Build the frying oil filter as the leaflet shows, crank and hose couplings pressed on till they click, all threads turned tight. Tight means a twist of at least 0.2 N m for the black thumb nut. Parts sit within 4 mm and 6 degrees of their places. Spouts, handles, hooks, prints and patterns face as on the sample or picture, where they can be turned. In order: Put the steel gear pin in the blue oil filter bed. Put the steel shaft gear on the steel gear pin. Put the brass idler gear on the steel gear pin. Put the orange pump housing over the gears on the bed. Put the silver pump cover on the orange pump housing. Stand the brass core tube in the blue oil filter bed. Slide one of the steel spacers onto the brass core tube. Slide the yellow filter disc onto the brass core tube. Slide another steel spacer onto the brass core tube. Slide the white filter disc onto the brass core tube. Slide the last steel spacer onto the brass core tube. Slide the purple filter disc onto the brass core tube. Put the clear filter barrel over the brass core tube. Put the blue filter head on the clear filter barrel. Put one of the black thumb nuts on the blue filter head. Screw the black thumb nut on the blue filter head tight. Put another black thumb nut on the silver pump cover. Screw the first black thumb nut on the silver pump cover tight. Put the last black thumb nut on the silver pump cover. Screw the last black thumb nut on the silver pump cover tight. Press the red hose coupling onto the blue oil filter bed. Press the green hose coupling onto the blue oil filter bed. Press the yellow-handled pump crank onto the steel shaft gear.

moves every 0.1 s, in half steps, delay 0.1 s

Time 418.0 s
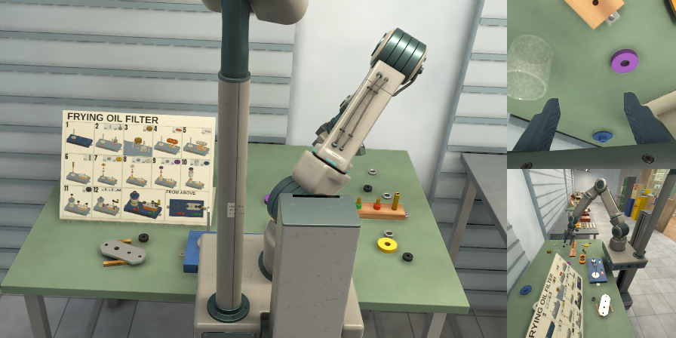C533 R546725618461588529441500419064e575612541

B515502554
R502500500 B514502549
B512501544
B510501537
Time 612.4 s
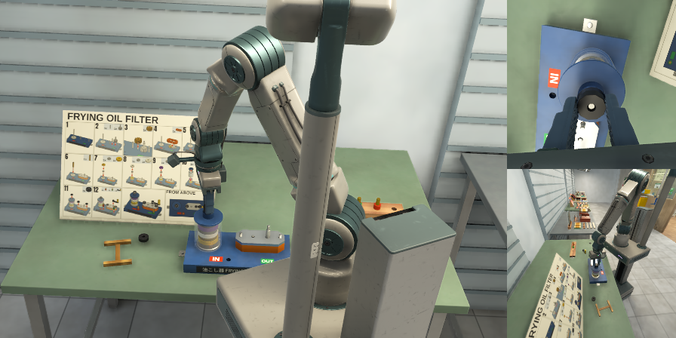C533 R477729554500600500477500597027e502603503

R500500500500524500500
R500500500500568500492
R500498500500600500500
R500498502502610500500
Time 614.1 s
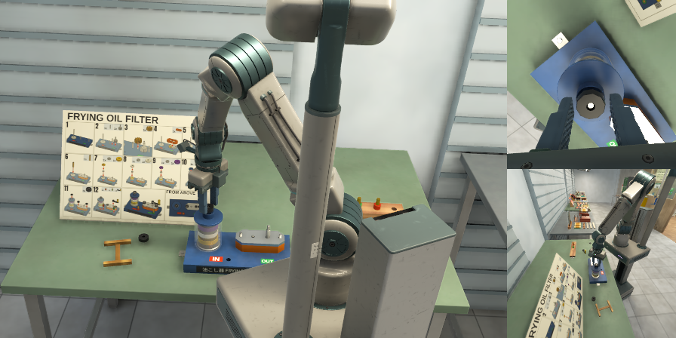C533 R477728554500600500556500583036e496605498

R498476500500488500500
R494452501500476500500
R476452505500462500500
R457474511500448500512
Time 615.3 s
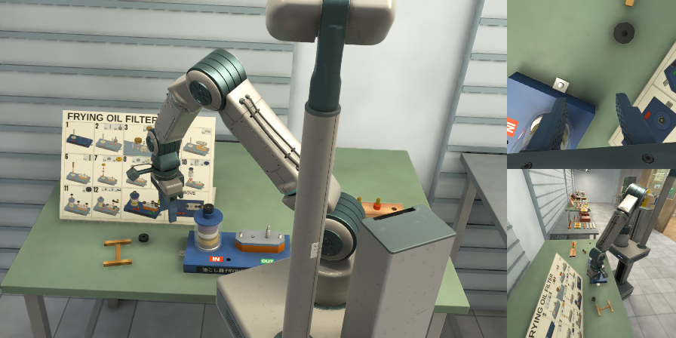C533 R446743560501600500439501579048e483621513

R435566516500430502500
R439562513500432502500
R451548510500446500500
R466534506500462500500
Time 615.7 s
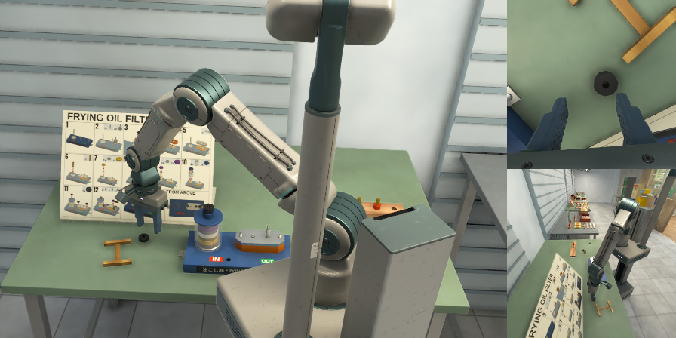C533 R434756563501600500411501545048e477632520

R484516502500480502500
R496504500
hold
hold
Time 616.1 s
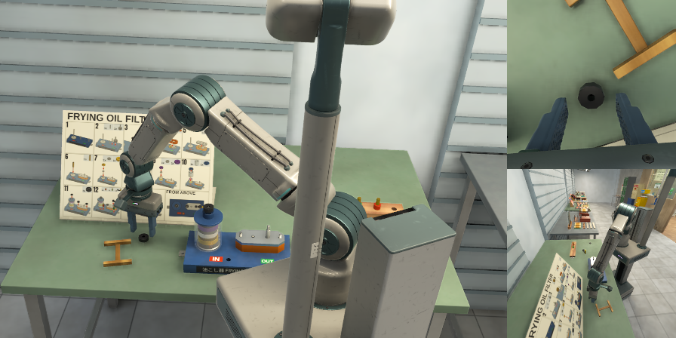C533 R430759564500600500406500533048e475637523

R500518500
R502536500
R502528500
R500508500
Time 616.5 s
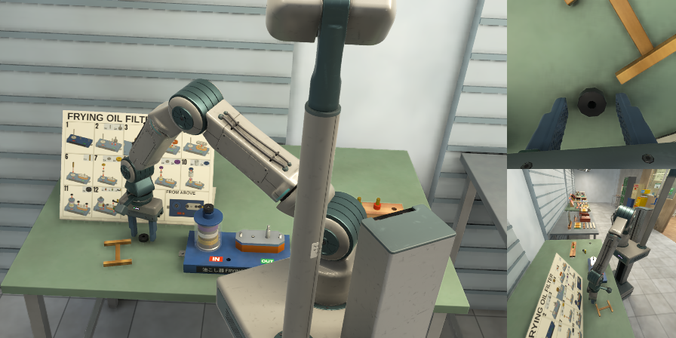C533 R431764564500600500406500533048e474639524

hold
R500500500500500500472
hold
hold
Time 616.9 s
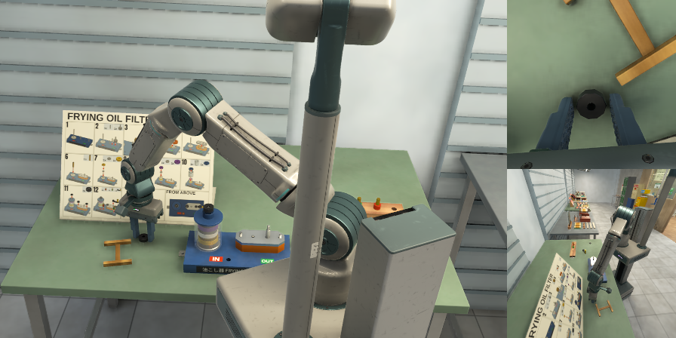C533 R430764564500600500406500533027e474640524

hold
hold
R500500500500500500492
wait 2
R502466502500482500500
R507432505500464500500
R518402516500444500500
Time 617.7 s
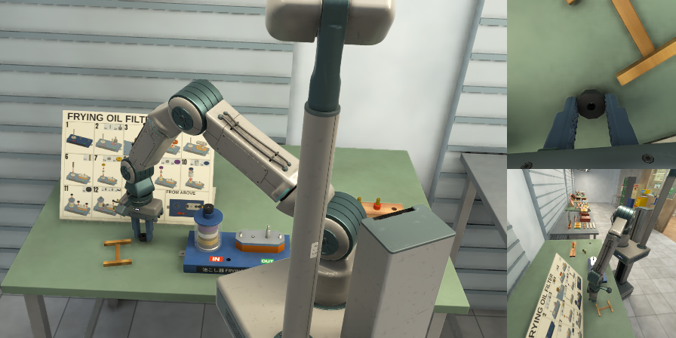C533 R430761564500600500404500528027e475638524

R534390530498428500500
R550390545498422500500
R563398555498420498500
R567406559498420498500
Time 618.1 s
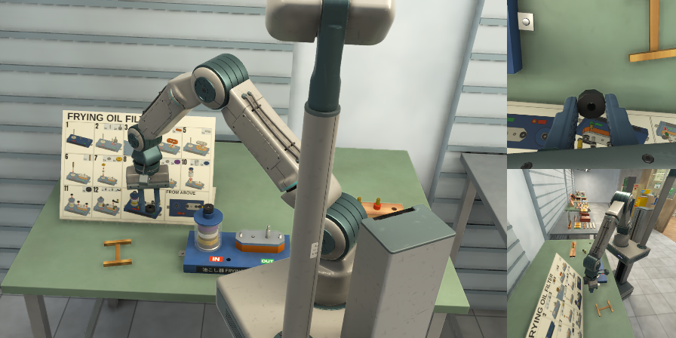C533 R439736571499600500404500471027e493620528

R563410557500426500500
R550428547500440500500
R536450532500456500500
R518476516500476500500
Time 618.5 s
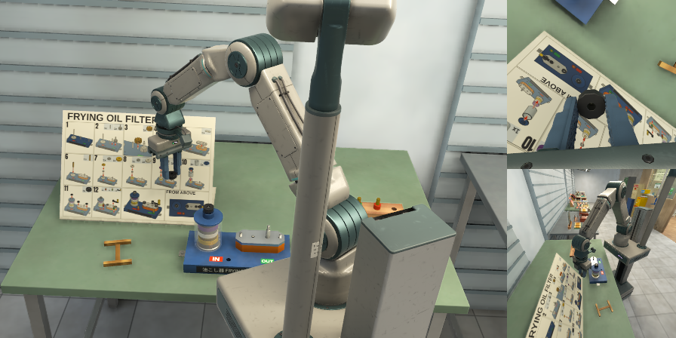C533 R452718583500600500430500428027e506613531

R504492504
hold
hold
hold
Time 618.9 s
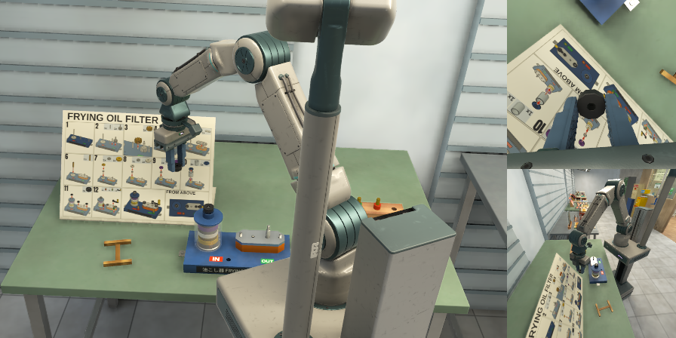C533 R453716584500600500435500424027e507613531

hold
B497500500
B487500500
B473500498
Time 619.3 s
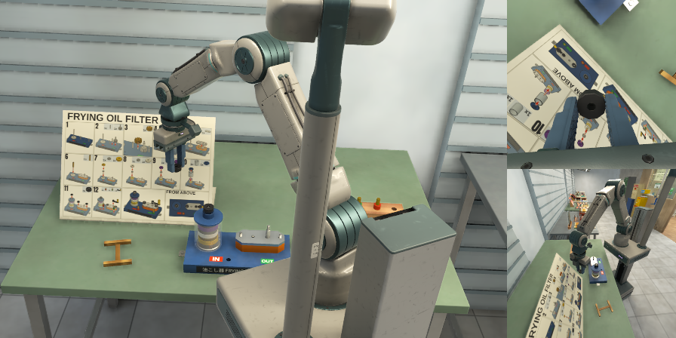C533 R453717581500600500436500423027e507613528

B459501493
R504496498 B449501489
B442502490
B440502492
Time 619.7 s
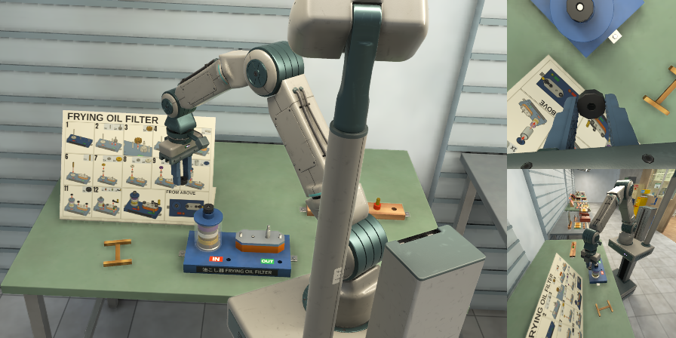C533 R462716562500600500436500423027e516613509

B442502493
B448502496
B457502497
B469502498
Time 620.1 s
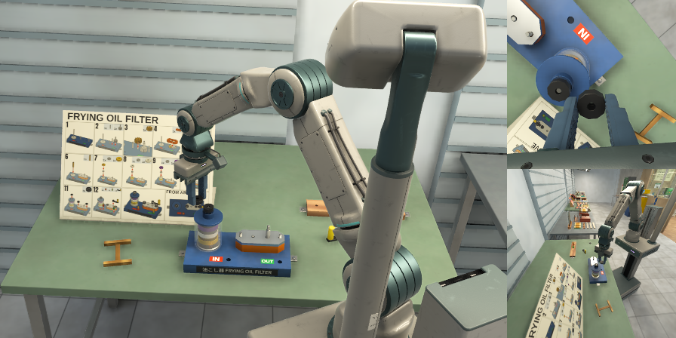C533 R472716542499600501435500424027e526613489

B482502499
hold
hold
hold
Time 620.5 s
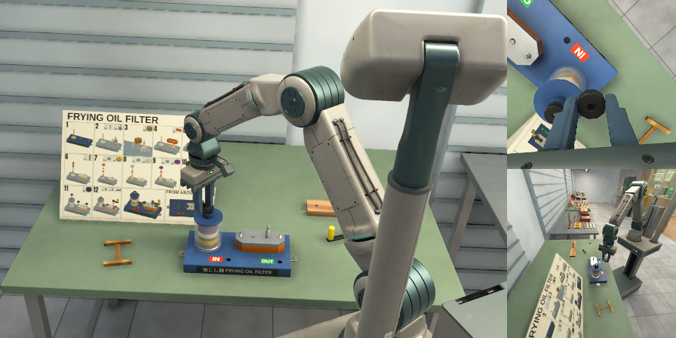C533 R474716538500600500434500425027e528613485

hold
hold
hold
hold
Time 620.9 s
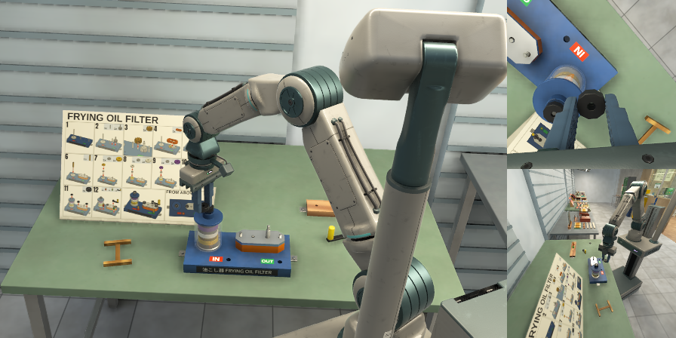C533 R474716538500600500435500424027e528613485

hold
R519510510500480500500 B500500500
R539522524500460500500
R559532535498442500500
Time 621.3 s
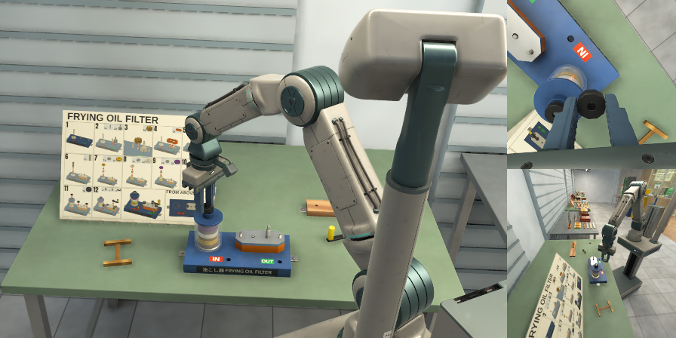C533 R477718539500600501443500418027e529613486

R571536542498428500500
R576542543500422500500
R571550542500422502500
R554564532500422500500
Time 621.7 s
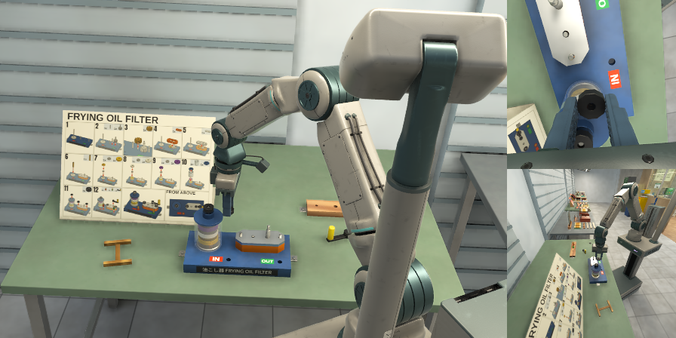C533 R494728550499600500500500400027e540616497

R537576520500426500500
R517570510500440500500
R506550503500458500500
R502526500502478500500
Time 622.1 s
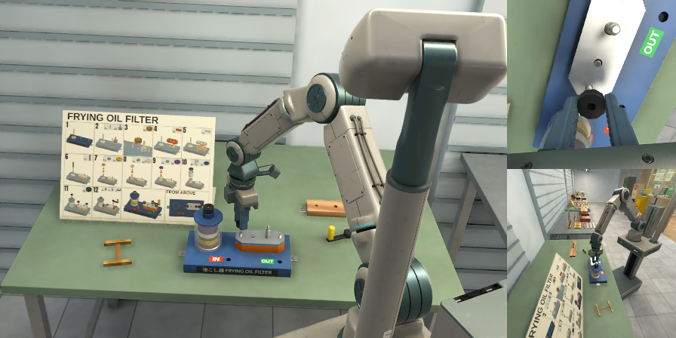C533 R499742553500600500544500410027e544624506

R500508500
R500500500500498500500
hold
hold
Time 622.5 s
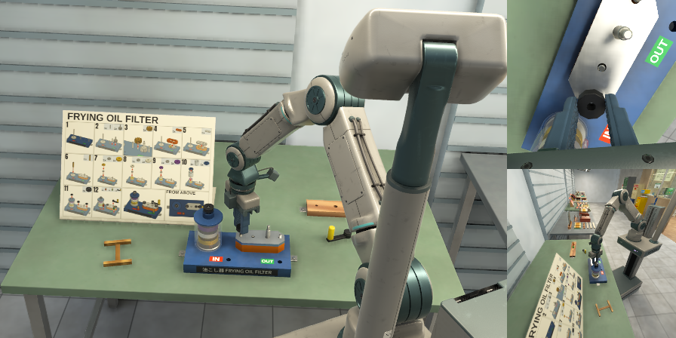C533 R499743553500600500547500412027e543625506

R500498502
R498498504
hold
R500504500
R500516500
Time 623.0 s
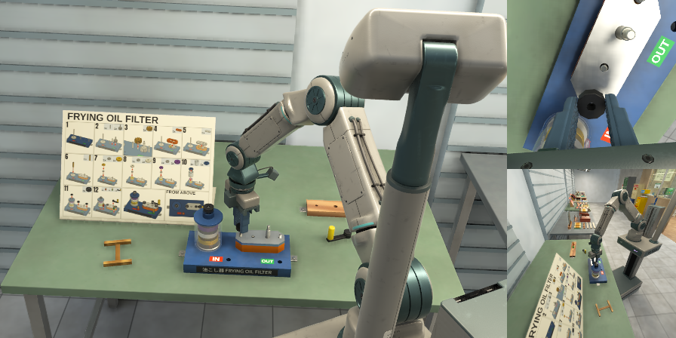C533 R499743553500600500547500412027e543625507

R500524500
R500516500
hold
hold
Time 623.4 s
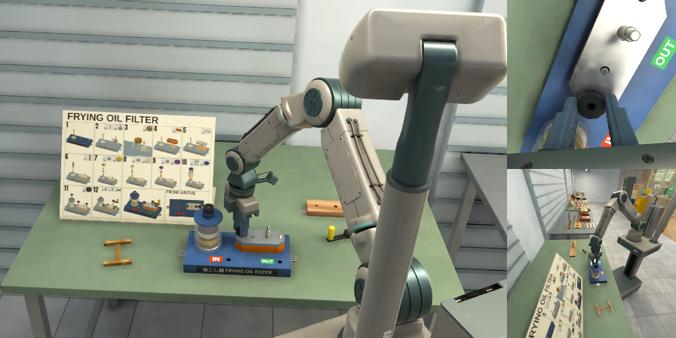C533 R499747553500600500547500412027e543627508

R502500500500542500500
R502500500500584500500
R502500500500598500500
R502500500500598498500
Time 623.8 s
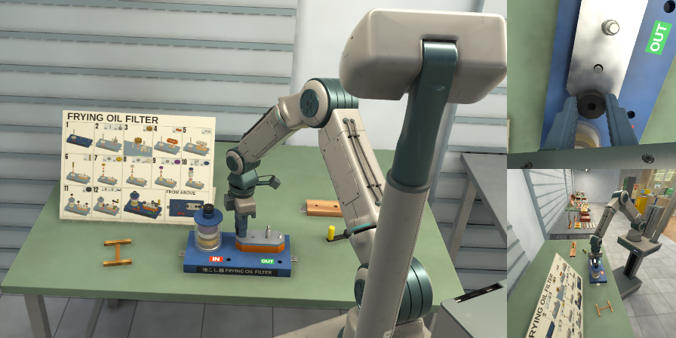C533 R499747553499600500509500400027e538626505

R502500500500598498500
R502500500500592500500
R502500500500556498500
R502500500500520498500
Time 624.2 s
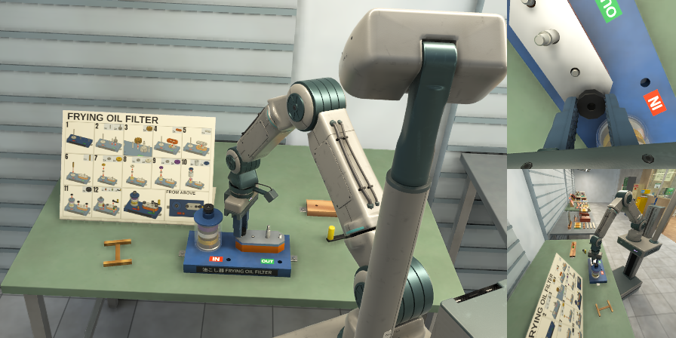C533 R498747553499600500444500417027e533625502

hold
hold
R502500500500498500516
hold
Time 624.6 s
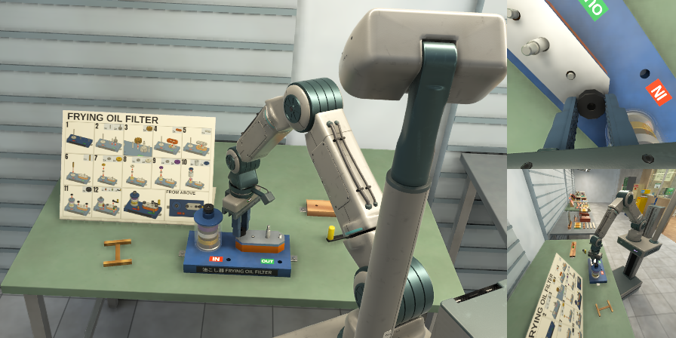C533 R498747553499600500441500419027e532625502

hold
hold
R500500500500494498500
R500500500500466500500
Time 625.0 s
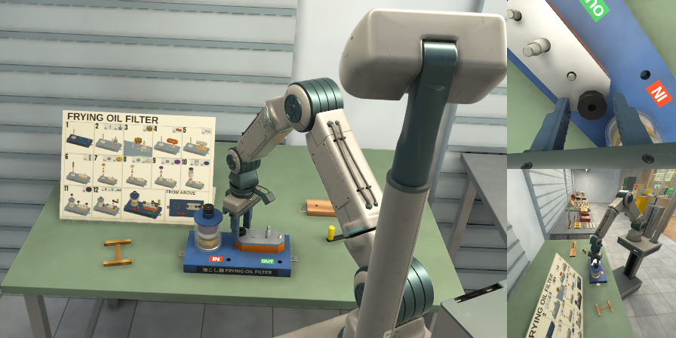C533 R499747553499600500441500419043e533625502

R500500498500434500500
R502500498500420500500
R500500500500424500500
R498500500500452500500
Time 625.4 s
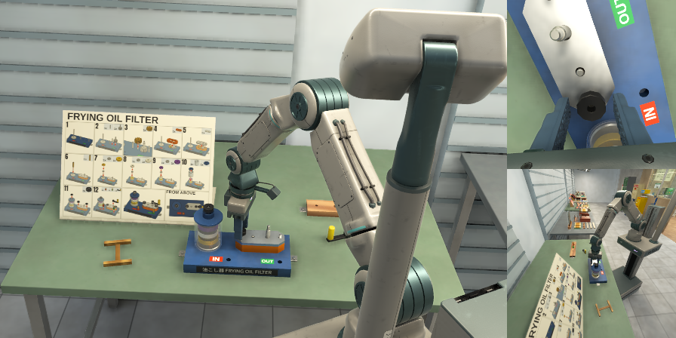C533 R499747553500600500479500402043e536626504

hold
hold
hold
hold
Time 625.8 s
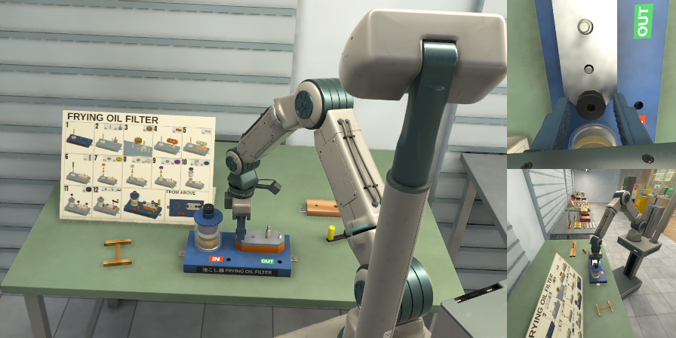C533 R499747553500600500500500400043e538626505

R500500500500500500477
hold
hold
hold
R500500500500506500500
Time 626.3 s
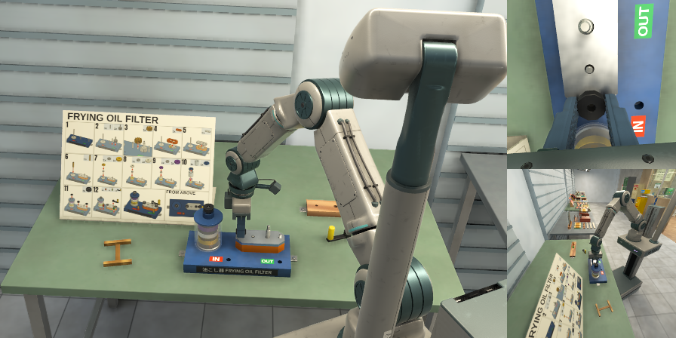C533 R499747553500600500500500400027e538626505

R502500500500534500492
R502500500500566500500
R502498500500580500500
R502498500500578500500
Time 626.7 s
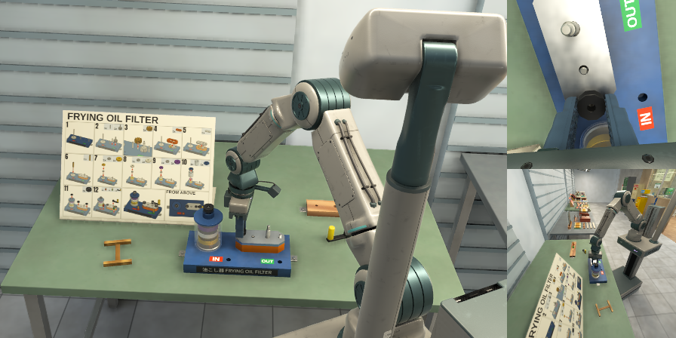C533 R499747553500600500475500403027e536626504

R502498500500548500500
R502498500500516500500
hold
hold
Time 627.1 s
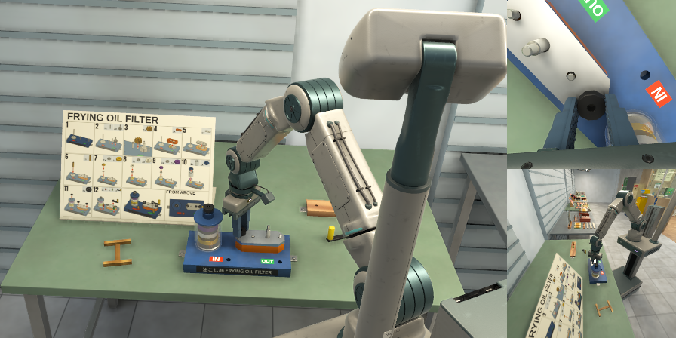C533 R499747553500600500441500419027e532626502

R502498500500500500516
hold
hold
hold
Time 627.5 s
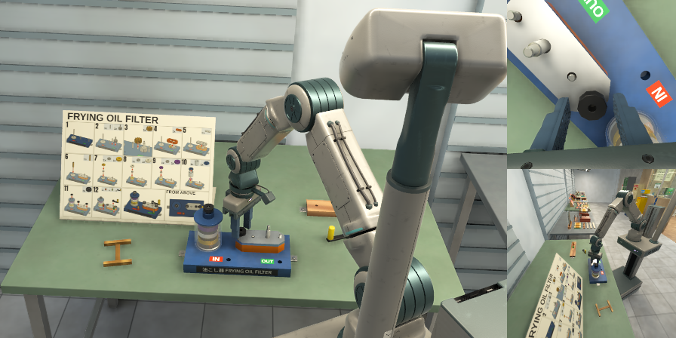C533 R499747553500600500441500419043e533625502

R498500500500480500500
R500500500500448500500
R500502500500426500500
R500502500500418500500
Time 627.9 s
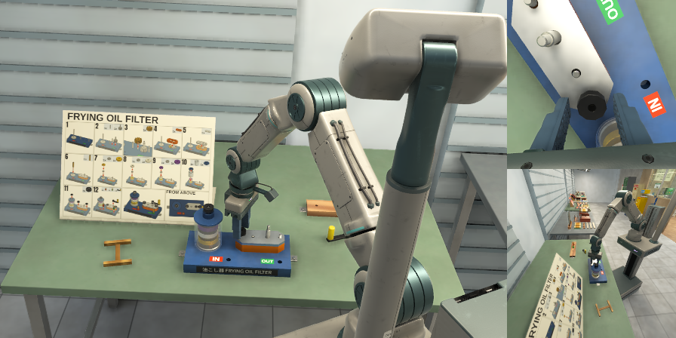C533 R499747553500600500471500404043e536626504

R500500498500436502500
R500498500500470500500
R500498500500492500500
hold
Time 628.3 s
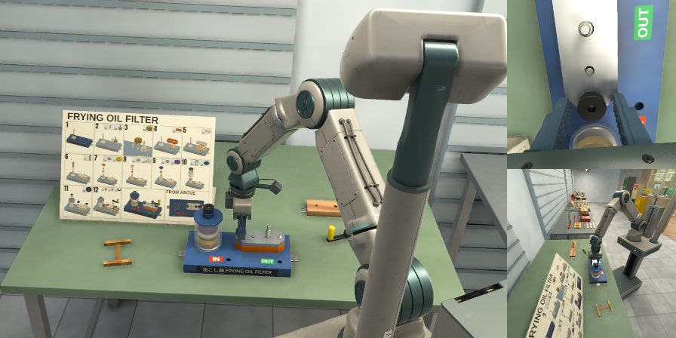C533 R499747553500600500500500400043e538626505

hold
R500500500500502500477
hold
R500500500
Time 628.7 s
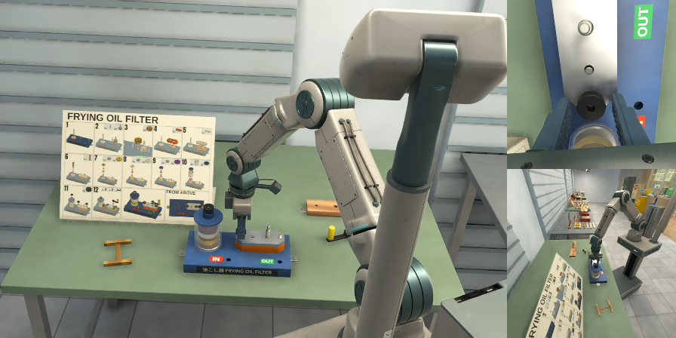C533 R499747553500600500500500400028e539626505

hold
R500500500500518500500
R500500500500552500492
R500500500500574500500
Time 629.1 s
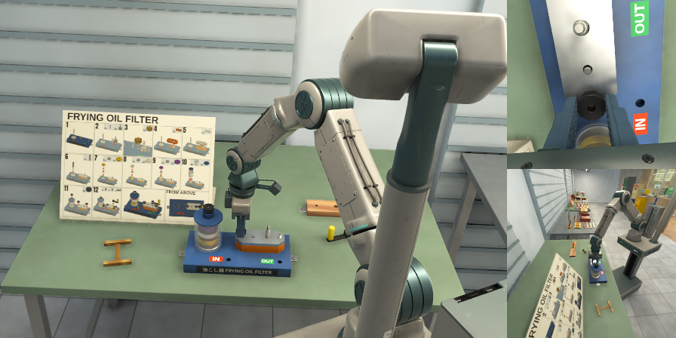C533 R499747553500600500482500402027e537626505

R500500500500582500500
R500500500500564500500
R500500500500530500500
hold
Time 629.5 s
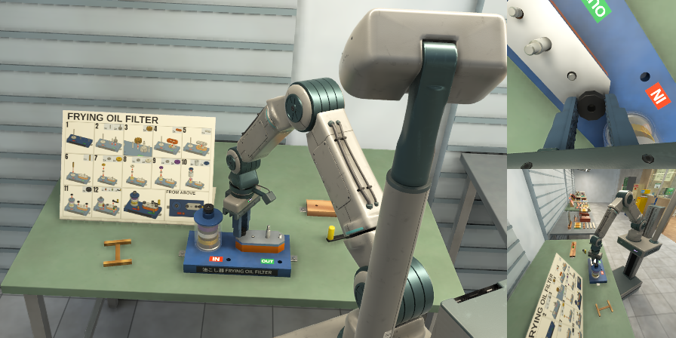C533 R499747553499600500442500419027e533626503

hold
R500500500500500500516
hold
hold
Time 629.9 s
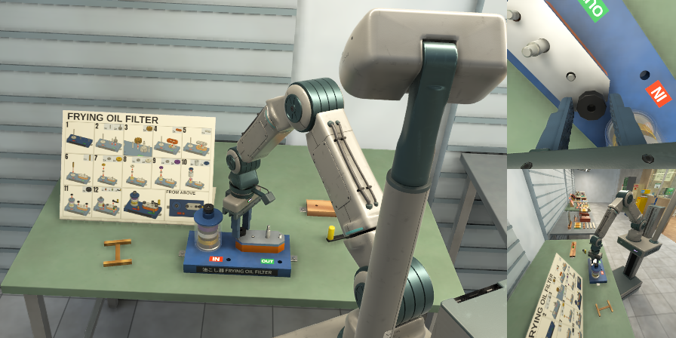C533 R499747553499600500441500419043e533626502

hold
R500500500500494500500
R500500500500464500500
R500500500500434500500
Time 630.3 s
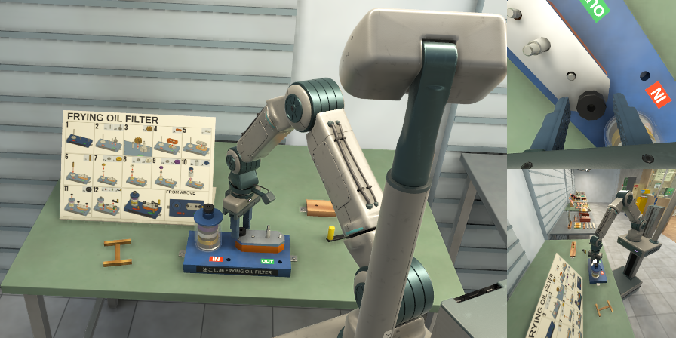C533 R499747553500600500451500413043e534626503

R502500500500420500500
R502500500500424500500
R500500500500452500500
hold
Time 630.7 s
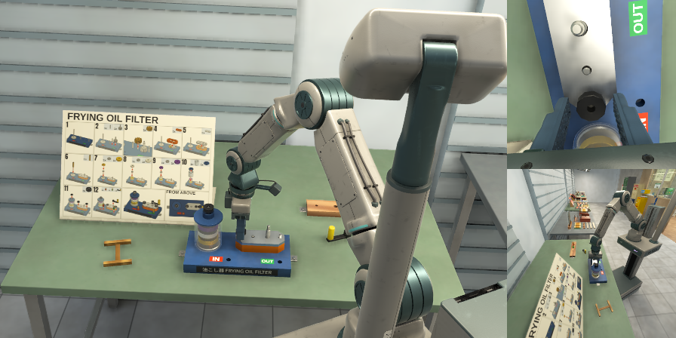C533 R499747553500600500497500400043e538626505

hold
hold
R500500500500500500477
hold
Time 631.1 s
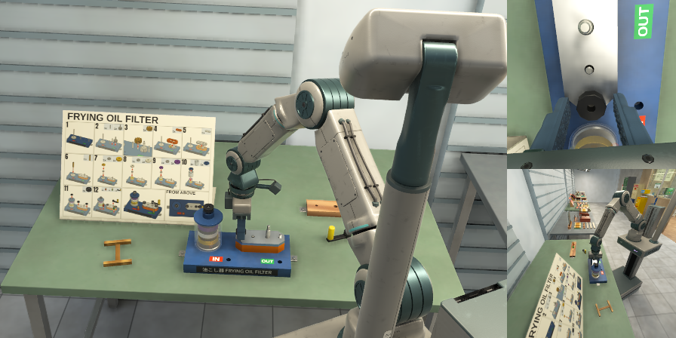C533 R499747553500600500500500400037e539626506

hold
hold
R500500500500520500492
R500500500500552500500
R500500500500576500500
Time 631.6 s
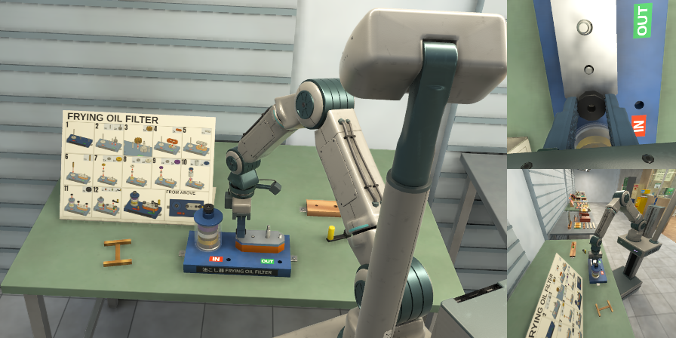C533 R499747553500600500489500401027e537626505

R500500500500582500500
R500498500500564500500
R500498500500530500500
hold
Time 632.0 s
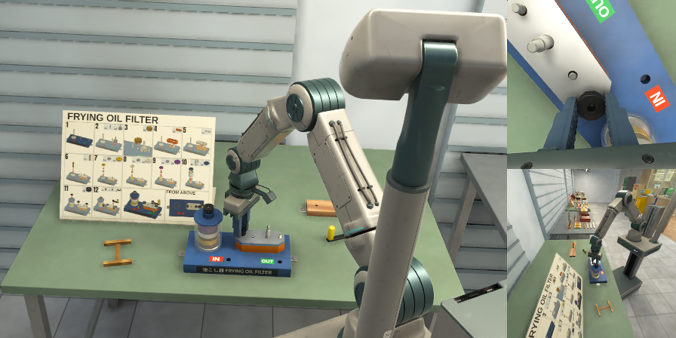C533 R499747553499600500442499419027e533626503

R500498500500500500500
hold
R500498500500500500516
hold
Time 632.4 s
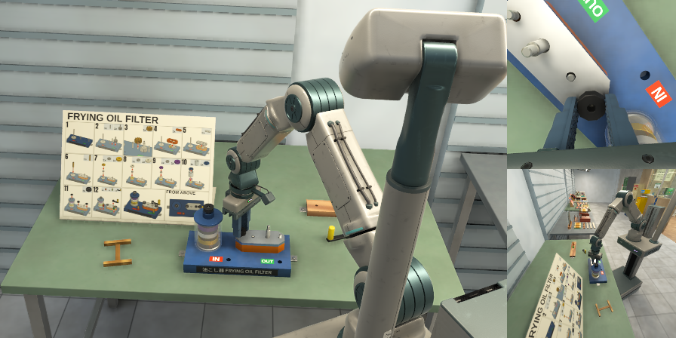C533 R499747553499600500441500419033e533626503

hold
hold
R502502500500480500500
R502502500500448500500
R500500500500426500500
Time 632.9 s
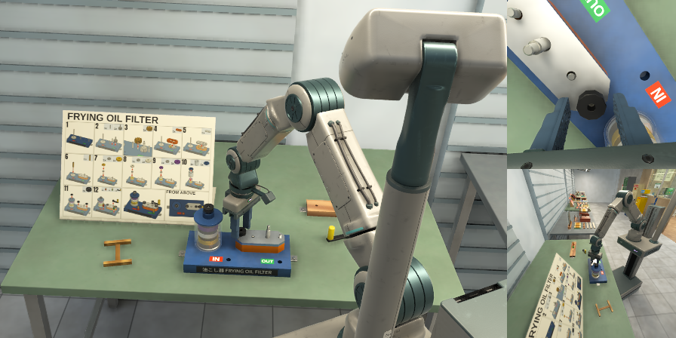C533 R499747553500600500446500416043e533626503

R500500500500418500500
R500500500500436500500
R500500500500470500500
hold
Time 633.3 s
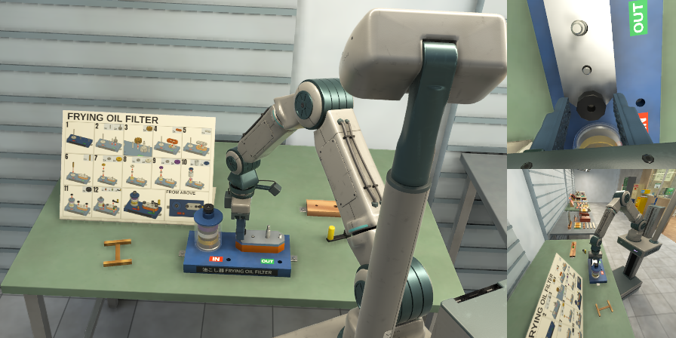C533 R499747553500600500497500400043e538626506

hold
hold
R500500500500500500477
hold
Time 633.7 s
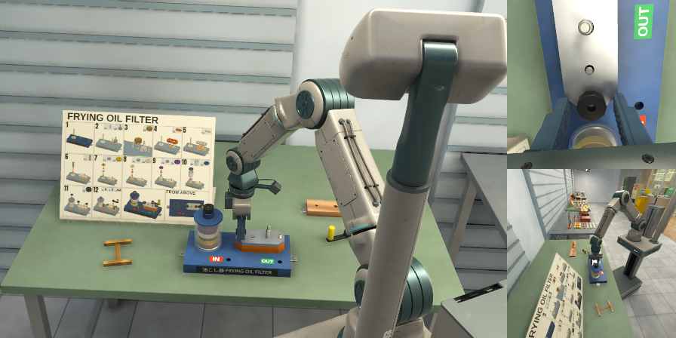C533 R499747553500600500500500400037e539626506

hold
hold
R500500500500518500500
R500500500500552500492
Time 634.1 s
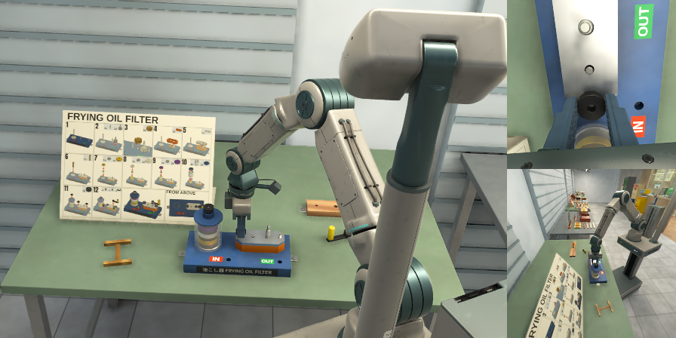C533 R499747553500600500498500400027e539626506

R500500500500576500500
R500500500500582500500
R500498500500564500500
R500498500500530500500
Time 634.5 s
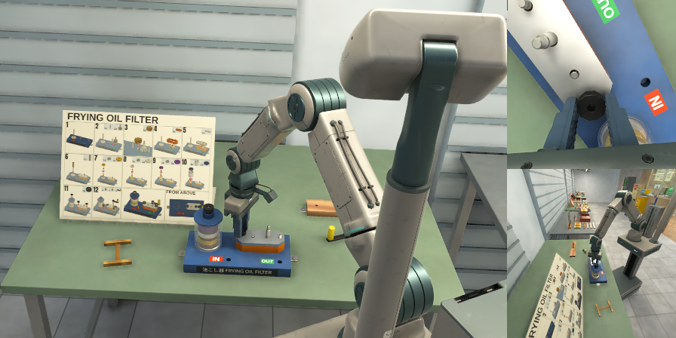C533 R499747553500600500448500415027e534626503

R500498500500508500500
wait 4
R500496498
hold
hold
R500496498500500500516
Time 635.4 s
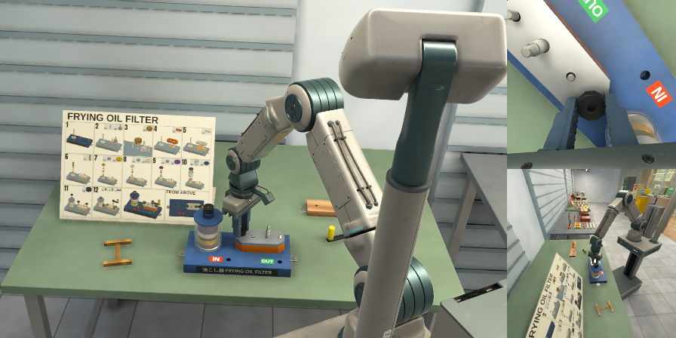C533 R499747553500600500441500419027e533626502

hold
hold
hold
R500502500500480500500
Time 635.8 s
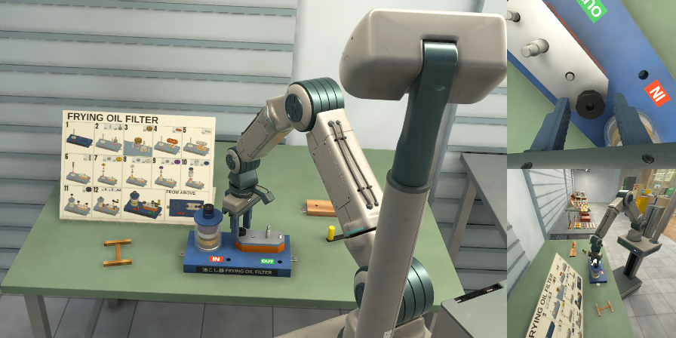C533 R499747553500600500441500419043e533625502

R500502500500448500500
R500500500500426500500
R502500502498418500500
R500500500498436500500
